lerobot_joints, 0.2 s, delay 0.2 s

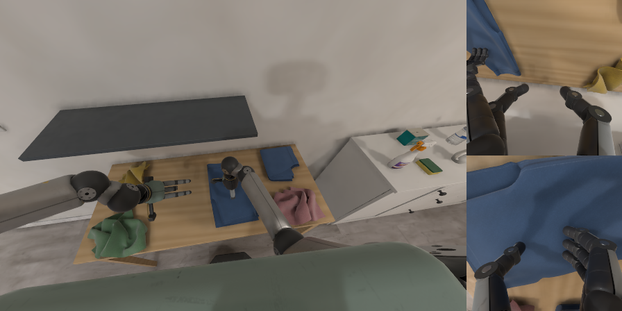R joints 13 -7 -18 80 -33 -95 47, 493 -33 31, 0 -1 -100, 100 9 0, 60, tips 0 -40 145, 23 38 147, 0 38 147, -23 38 146. L joints 62 71 -89 135 -49 -46 43, 447 245 203, 51 -10 -85, 5 99 -9, 50, tips 0 35 145, 23 -102 130, 0 -33 147, -23 -102 129. Torso joints 863. Base. Head -6 52. Camera 129 -6 803, 61 -7 -79, -10 -99 0
{"right_j1.pos": 13.0, "right_j2.pos": -6.8, "right_j3.pos": -17.6, "right_j4.pos": 79.6, "right_j5.pos": -33.4, "right_j6.pos": -95.1, "right_j7.pos": 46.9, "right_grip.pos": 48, "right_thumb_x.pos": 0.0, "right_thumb_y.pos": -40.2, "right_thumb_z.pos": 144.9, "right_index_x.pos": 23.0, "right_index_y.pos": 37.7, "right_index_z.pos": 146.7, "right_middle_x.pos": 0.0, "right_middle_y.pos": 37.7, "right_middle_z.pos": 146.6, "right_ring_x.pos": -23.0, "right_ring_y.pos": 37.6, "right_ring_z.pos": 146.4, "left_j1.pos": 62.1, "left_j2.pos": 70.8, "left_j3.pos": -89.1, "left_j4.pos": 135.2, "left_j5.pos": -49.0, "left_j6.pos": -46.1, "left_j7.pos": 43.2, "left_grip.pos": 40, "left_thumb_x.pos": 0.0, "left_thumb_y.pos": 35.1, "left_thumb_z.pos": 144.6, "left_index_x.pos": 23.0, "left_index_y.pos": -102.2, "left_index_z.pos": 129.6, "left_middle_x.pos": 0.0, "left_middle_y.pos": -32.8, "left_middle_z.pos": 146.5, "left_ring_x.pos": -23.0, "left_ring_y.pos": -102.5, "left_ring_z.pos": 129.1, "t1.pos": 863.3, "forward.pos": 0.0, "left.pos": 0.0, "turn_left.pos": 0.0, "pan.pos": -6.0, "tilt.pos": 52.0}

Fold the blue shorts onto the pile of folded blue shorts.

{"right_j1.pos": 13.7, "right_j2.pos": -5.9, "right_j3.pos": -18.8, "right_j4.pos": 77.1, "right_j5.pos": -32.8, "right_j6.pos": -92.5, "right_j7.pos": 47.3, "right_grip.pos": 48, "right_thumb_x.pos": 0.0, "right_thumb_y.pos": -39.8, "right_thumb_z.pos": 144.9, "right_index_x.pos": 23.0, "right_index_y.pos": 38.1, "right_index_z.pos": 146.7, "right_middle_x.pos": 0.0, "right_middle_y.pos": 37.6, "right_middle_z.pos": 146.7, "right_ring_x.pos": -23.0, "right_ring_y.pos": 37.5, "right_ring_z.pos": 146.5, "left_j1.pos": 62.1, "left_j2.pos": 70.8, "left_j3.pos": -89.1, "left_j4.pos": 135.2, "left_j5.pos": -49.0, "left_j6.pos": -46.0, "left_j7.pos": 43.2, "left_grip.pos": 40, "left_thumb_x.pos": 0.0, "left_thumb_y.pos": 35.2, "left_thumb_z.pos": 144.6, "left_index_x.pos": 23.0, "left_index_y.pos": -102.8, "left_index_z.pos": 129.3, "left_middle_x.pos": 0.0, "left_middle_y.pos": -32.7, "left_middle_z.pos": 146.6, "left_ring_x.pos": -23.0, "left_ring_y.pos": -102.8, "left_ring_z.pos": 128.8, "t1.pos": 863.3, "forward.pos": 0.1, "left.pos": 0.2, "turn_left.pos": 0.0, "pan.pos": -5.9, "tilt.pos": 51.9}
